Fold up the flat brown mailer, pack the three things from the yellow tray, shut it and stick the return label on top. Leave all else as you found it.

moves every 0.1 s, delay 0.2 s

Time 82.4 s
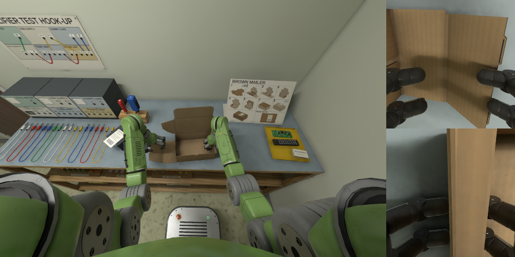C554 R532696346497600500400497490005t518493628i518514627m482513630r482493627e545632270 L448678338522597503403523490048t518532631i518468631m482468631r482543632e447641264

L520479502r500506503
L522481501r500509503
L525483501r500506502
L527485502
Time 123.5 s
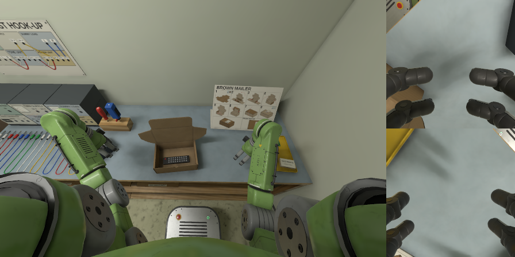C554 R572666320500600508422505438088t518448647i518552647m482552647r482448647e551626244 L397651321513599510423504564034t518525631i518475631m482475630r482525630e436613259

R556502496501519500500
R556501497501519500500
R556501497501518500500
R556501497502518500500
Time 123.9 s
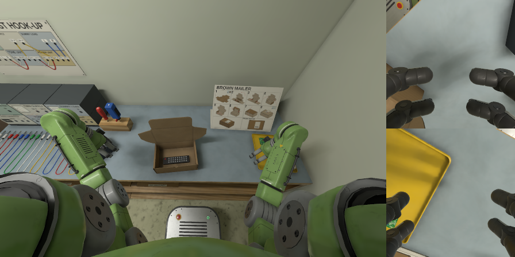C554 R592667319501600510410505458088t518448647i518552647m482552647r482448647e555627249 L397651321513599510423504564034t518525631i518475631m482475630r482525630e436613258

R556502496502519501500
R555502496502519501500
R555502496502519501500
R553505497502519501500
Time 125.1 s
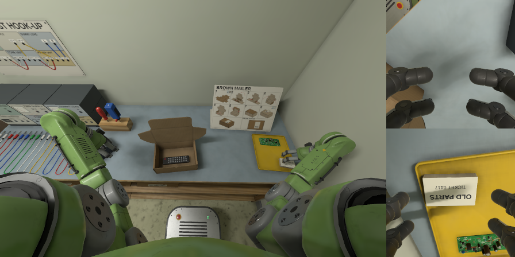C554 R640676316503599514402500519088t518448647i518552647m482552647r482448647e578629261 L397651321513599510423504564034t518525631i518475631m482475630r482525630e435613258

R501515503492501502500
R502526505486501503500
R501527504489501502500
R500520501
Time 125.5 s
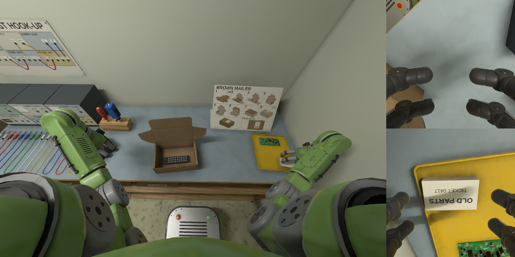C554 R640680317501600507402500520088t518448647i518552647m482552647r482448647e580628263 L397651321513599510423504564034t518525631i518475631m482475630r482525630e435613259

R498512498
R497505498500500499500
R495502499
R492500501
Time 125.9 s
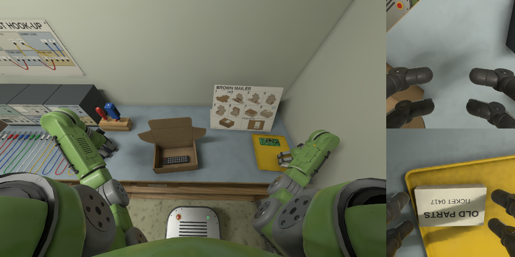C554 R640688317500600500402500520088t518448647i518552647m482552647r482448647e582628266 L397651321513599510423504564034t518525631i518475631m482475630r482525630e435613258

R489500502
R487500502
R487499502
R489499501502500500500
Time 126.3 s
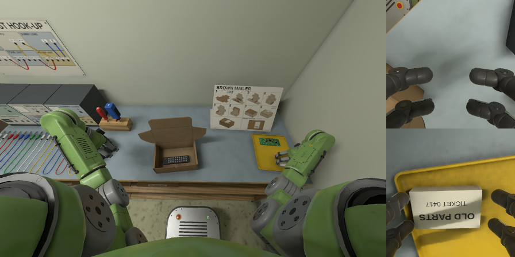C554 R636689318501600500402501520088t518448647i518552647m482552647r482448647e580629266 L397651321513599510423504564034t518525631i518475631m482475630r482525630e435613258

R496500499508500499500
R501502497513500498500
R503504496511500498500
R501505498
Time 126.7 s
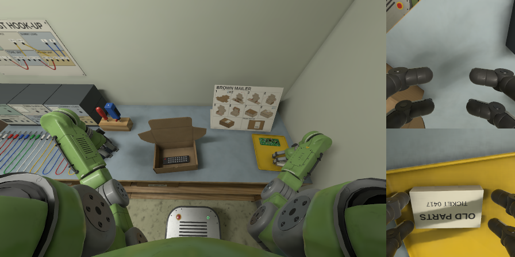C554 R634689319502600506402500520088t518448647i518552647m482552647r482448647e577631264 L397651321513599510423504564034t518525631i518475631m482475630r482525630e435613258

hold
hold
hold
hold
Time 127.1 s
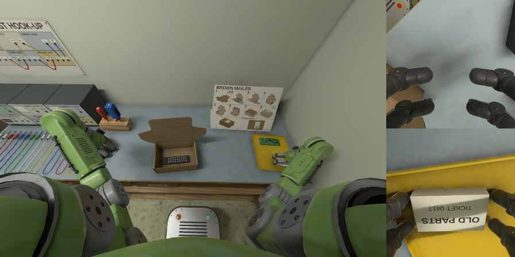C554 R634690319503599513402500520088t518448647i518552647m482552647r482448647e574634260 L397651321513599510423504564034t518525631i518475631m482475630r482525630e435613259

hold
hold
R499500499i500501500
R498500499
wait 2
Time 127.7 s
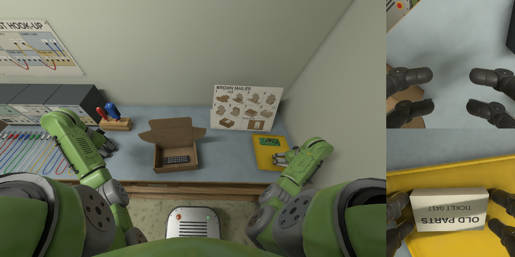C554 R634690319503599513402500520088t518448647i518552647m482552647r482448647e574634260 L397651321513599510423504564034t519525631i518475631m482475630r482525630e435613258

hold
Rt500505500i500495500m500496500r500505500
R500500500
Rm500496500r500505500
Rt500502500i500495500m500495500r500505500
Ri500495500r500505500
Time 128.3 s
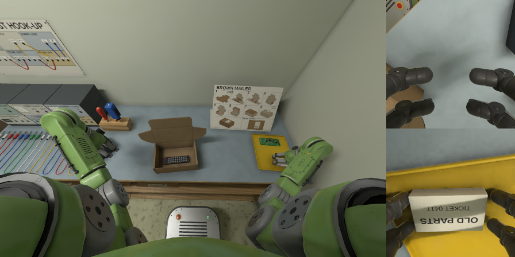C554 R634690319503599513402500520083t518451647i518551646m482549647r482451647e574634260 L397651321513599510423504564034t518525631i518475631m482475630r482525630e435613258

Rt500502500i500495500m500500499r500505500
Rt500503500i500494500m500501500r500500501
R500499499t500503500i500499500
R500495499t500501500i500494500m500494500r500506500
R500487499t500510499i500482499m500481499r500519498
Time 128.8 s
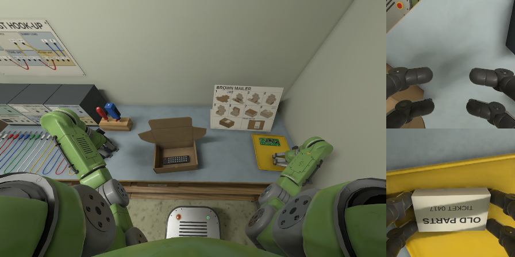C554 R634690319503599513402500520078t518454647i518548646m482548646r482454647e574634260 L397651321513599510423504564034t518525631i518475631m482475630r482525630e435613258

R500470499t500519498i500470496m500470496r500530495
R497455500t500522497i500467494m500467494r500534493
R484453502500499500500m500469494
R469461504500498500500
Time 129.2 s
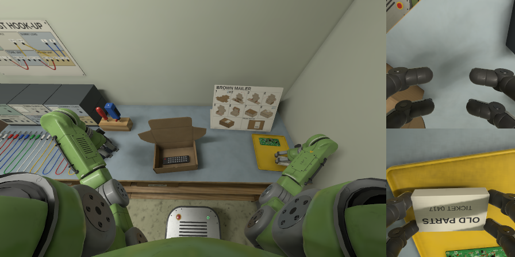C554 R634685319503599513402500520074t518455646i518545646m482545647r482455647e574633260 L397651321513599510423504564034t518525631i518475631m482475630r482525630e435613258

R455476506500497500500m500470495
R448486507500496501500
R445494508499495501500
R445496508499495501500
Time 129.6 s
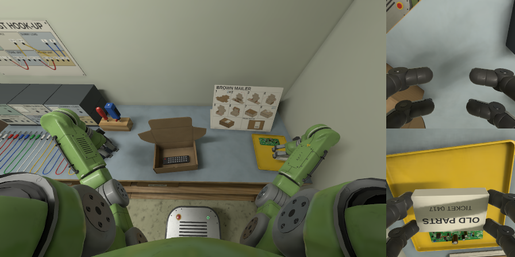C554 R623670320504599514402501518072t518456646i518544646m482544646r482456647e569630259 L397651321513599510423504564034t518525631i518475631m482475630r482525630e435613258

R446498508500495501500
R445498508500496501500
R446498507500496501500
R445498507500495501500
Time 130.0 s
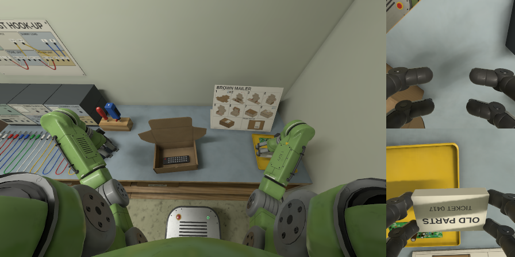C554 R601668324503599514401501512072t518456646i518544646m482544646r482456647e560632254 L397651321513599510423504564034t518525631i518475631m482475630r482525630e435613258

R445498507500495501500
R445497507500496501500
R446497505500496501500
R446498502500495501500
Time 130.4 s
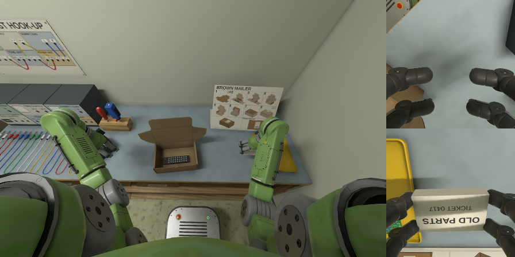C554 R576667328502599514400501505072t518456646i518544646m482544646r482456647e554633251 L397651321513599510423504564034t518525631i518475631m482475630r482525630e436613258

R445498498500495501500
R445498495500495501500
R446497492500496501500
R446498490500496501500
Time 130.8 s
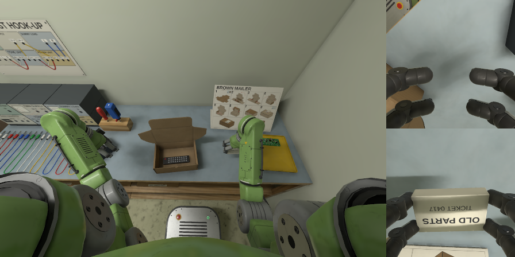C554 R553666328501599513400501499072t518456646i518544646m482544646r482456647e550634249 L397651321513599510423504564034t518525631i518475631m482475630r482525630e436613258

R446498490500495502500
R446498490500495502500
R446497491
R446497492500498501500
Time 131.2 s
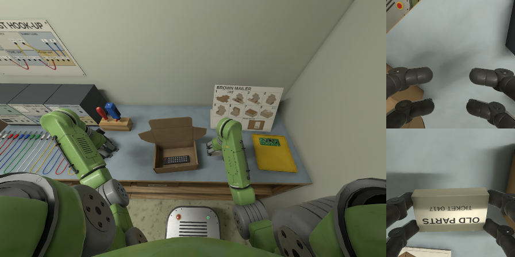C554 R531665325500599514400501492072t518456646i518544646m482544646r482456647e548634248 L397651321513599510423504564034t518525631i518475631m482475630r482525630e436613258

R446498494
R446498496
R446498501500500501500
R446499507
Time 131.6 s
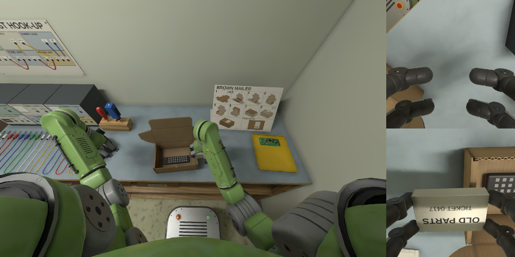C554 R509664322500599514400501490072t518456646i518544646m482544646r482456647e543634251 L397651321513599510423504564034t518525631i518475631m482475630r482525630e436613258

R448500514
R451500521
R454501528
R459501530
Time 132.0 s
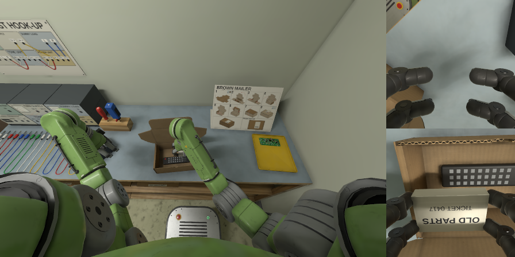C554 R490665325500599513400501490072t518456646i518544646m482544646r482456647e533633261 L397651321513599510423504564034t519525631i518475631m482475630r482525630e436613258

R475500520
hold
R501499500
R502498499
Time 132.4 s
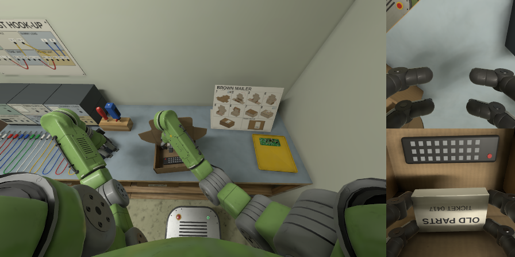C554 R474665336500599513400501490072t518456646i518544646m482544646r482456647e521628272 L398651321513599510423504564034t518525631i518475631m482475630r482525630e436613258

R502501499
R501514499
R500527500
R500534499
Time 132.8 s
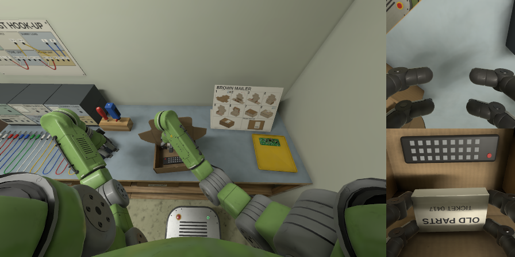C554 R473665336499599514400500490072t518456646i518544646m482544646r482456647e521629272 L398651321513599510423504564034t518525631i518475631m482475630r482525630e436613258

R501534499
R502535498
R501533498501500501500
R501525499
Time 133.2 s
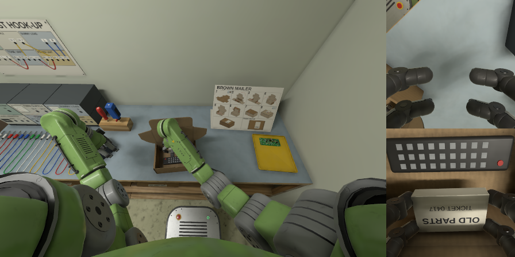C554 R473680336500599513400501490072t518456646i518544646m482544646r482456647e523633270 L398651321513599510423504564034t518525631i518475631m482475630r482525630e436613258

R501516499
R501508500
R501505499
hold
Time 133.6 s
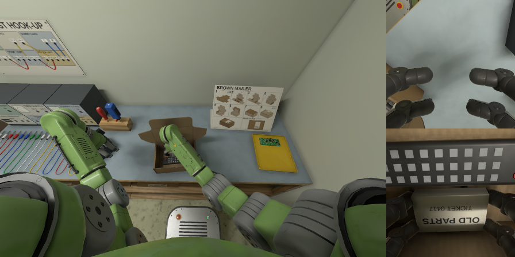C554 R473690336499599514400500490072t518456646i518544646m482544646r482456647e524636269 L398651321513599510423504564034t518525631i518475631m482475630r482525630e436613258

hold
hold
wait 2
R502499500
hold
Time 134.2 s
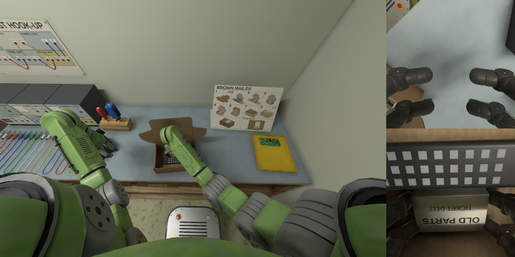C554 R473691336499599514400500490072t518456646i518544646m482544646r482456647e524636268 L398651321513599510423504564034t518525631i518475631m482475630r482525630e436613258

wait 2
Rt500511500i500484499m500484499r500517499
Rt500501500i500500501m500500501r500500501
Rt500499500i500501500m500501500r500499500
Rt500499500i500501500m500501500r500499500
Rt500498500i500501500m500501500r500499500
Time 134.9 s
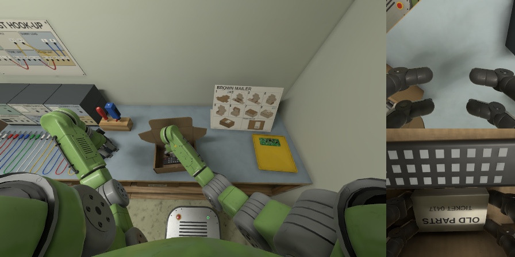C554 R474691336499599514400500490074t518455647i518545647m482545647r482455647e524636268 L398651321513599510423504564034t518525631i518475631m482475630r482525630e436613258

Rt500498500i500502500m500502500r500498500
Rt500494500i500506500m500506500r500494500
Ri500507500
Rt500497500i500504500m500503500
hold
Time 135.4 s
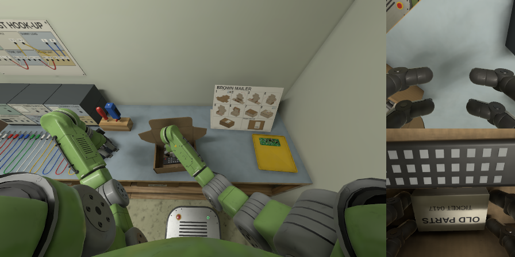C554 R474691336499599514400500490085t518449647i518550647m482550647r482450647e524636269 L398651321513599510423504564034t518525631i518475631m482475630r482525630e436613258

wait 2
R501495499
R501487499
R501474499
R501460499
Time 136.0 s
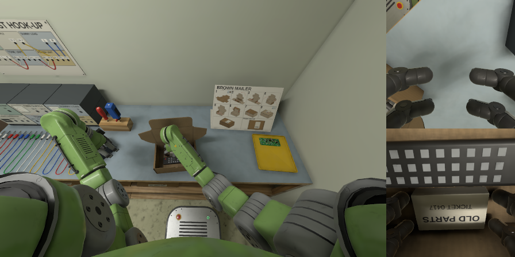C554 R474689336499599514400500490089t518448647i518553647m482552647r482447647e524636268 L398651321513599510423504564034t518525631i518475631m482475630r482525630e436613258

R501452498
R503450497
R510457489
R520471477
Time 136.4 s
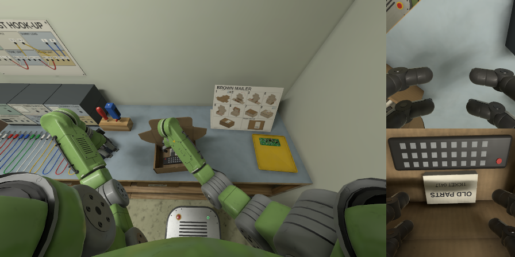C554 R474673336498599514400500490089t518448647i518553647m482552647r482447647e523633270 L398651321514599510423504564034t518525631i518475631m482475630r482525630e436613258

R530486467
R534496463
R528500470
R515501484
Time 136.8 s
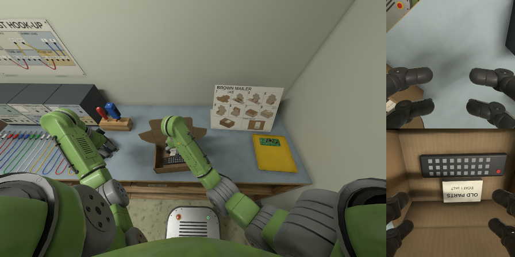C554 R483663326498599515400499490089t518448647i518553647m482552647r482447647e528632264 L398651321514599510423504564034t518525631i518475631m482475630r482525630e436613258

hold
hold
hold
R501500498
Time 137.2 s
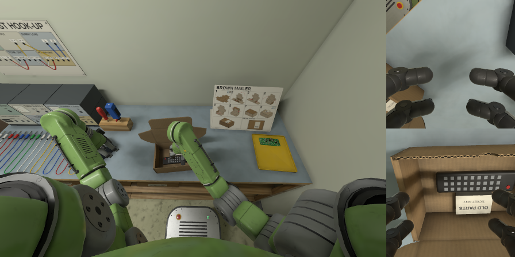C554 R487663321498599514400500490089t518448647i518553647m482552647r482447647e533634258 L397651321513599510423504564034t518525631i518475631m482475630r482525630e435613259

R502499497
Rt500496500i500503500m500503500r500497500
Rt500489501i500510501m500510501r500490501
Rt500485501i500517500m500517500r500483500
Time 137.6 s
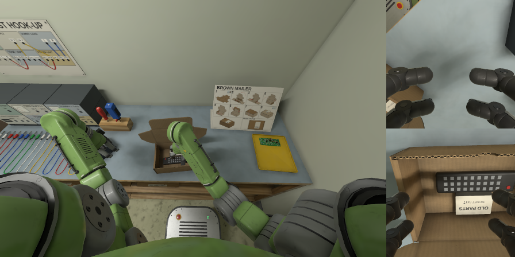C554 R488663321499599514400500490089t518448647i518553647m482552647r482447647e533634258 L398651321513599510423504564034t518525631i518475631m482475630r482525630e436613258

Rt500486500i500517499m500518499r500483499
Rt500492500i500511499m500512499r500488499
Rt500493499
Ri500502500r500498500
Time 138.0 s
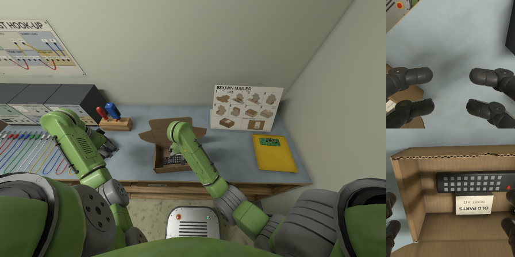C554 R488663321499599514400500490119t518433648i518568647m482568647r482431647e533634258 L397651321513599510423504564034t518525631i518475631m482475630r482525630e436613258

hold
R505500499500499500500t500505500i500497500m500497500r500503500
R523501501499494499500t500513500i500491500m500491500r500509500
R544502503499489498500i500488500m500488500r500512500
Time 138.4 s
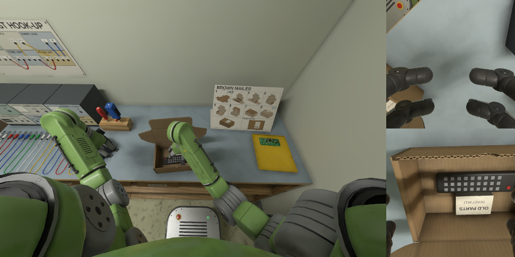C554 R488663321499599514400500490126t518426647i518574646m482574647r482426647e533634258 L398651321513599510423504564034t518525631i518475631m482475630r482525630e436613258

R556502503499486498500t500509500i500488500m500489500r500511500e524497485
R558502503499486498500t500501501i500496501m500496501r500504501
R558501502499485498500t500511502i500478502m500479502r500521502
R557503502499485497500t500497500i500498500m500497500r500503500
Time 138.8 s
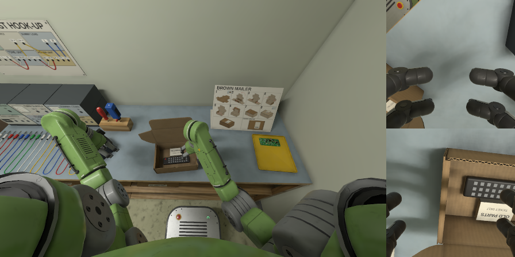C554 R505665322499599512403502475105t518440647i518560647m482561647r482439647e540635254 L398652321514599510423504564034t518525631i518475631m482475630r482525630e436614258

R556501505499485497500t500499499
R556501509499486497500t500498499i500502499m500501499r500499499
R556501513499486497500t500516500i500479499m500479499r500522499
R555502515499485497500t500502499i500503499m500503499r500498499
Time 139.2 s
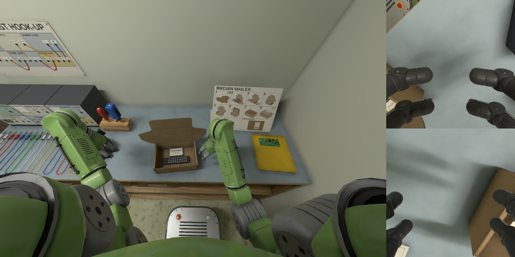C554 R525666323498599511410503457098t518440648i518554648m482554648r482446648e546633249 L397652321514599510423504564034t518525631i518475631m482475630r482525630e436614258

R555502517499485498500i500508499r500492499
R555501517499485498500
R555501518499486498500
R554501518499486497500
